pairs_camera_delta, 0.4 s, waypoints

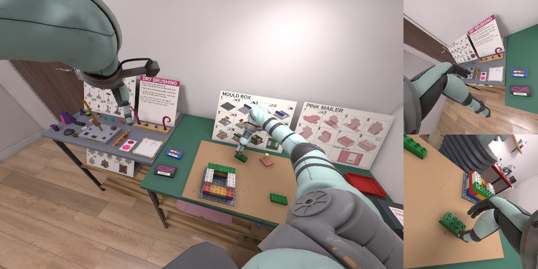R 212 86 714, -5 74 67, -65 48 -58, 44, tips 12 11 104, 18 67 105, 4 67 105. L -197 -60 351, -5 74 67, 52 60 -61, 81, tips 13 10 103, 18 -89 104, 3 -90 105. Base. Camera 598, 5 -74 -67

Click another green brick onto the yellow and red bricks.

R: position x=-2 y=+25 z=+24 rotation rx=-0.1 ry=+0.2 rz=+0.0 grip=-1 thumb thumb_x=+0 thumb_y=+2 thumb_z=+0 index index_x=+0 index_y=-1 index_z=+0 middle middle_x=+0 middle_y=-1 middle_z=+0 | L: position x=+0 y=+0 z=+1 rotation rx=+0.0 ry=+0.0 rz=+0.0 | base forward=+0 left=+0 turn_left=+0.0
